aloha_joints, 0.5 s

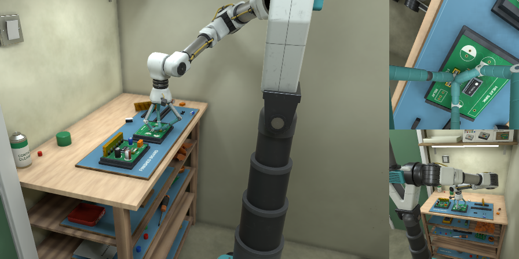R joints 65 56 -103 119 60 -69 70, 439 -236 9, 1 0 -100, 100 0 1, 2, tips 0 -8 164, 4 5 164, -5 5 164. Torso joints 482. Base. Camera 17 828 567, 23 -88 -42, -96 -27 3
[1.142, 0.983, -1.797, 2.069, 1.040, -1.198, 1.224, 0.01, 0.000, -0.008, 0.164, 0.004, 0.005, 0.164, -0.005, 0.005, 0.164, 0.482, 0.000, 0.000, 0.000]

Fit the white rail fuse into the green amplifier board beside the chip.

[1.144, 0.987, -1.792, 2.077, 1.043, -1.204, 1.224, 0.00, 0.000, -0.007, 0.166, 0.003, 0.002, 0.165, -0.004, 0.002, 0.165, 0.481, 0.000, 0.000, 0.000]
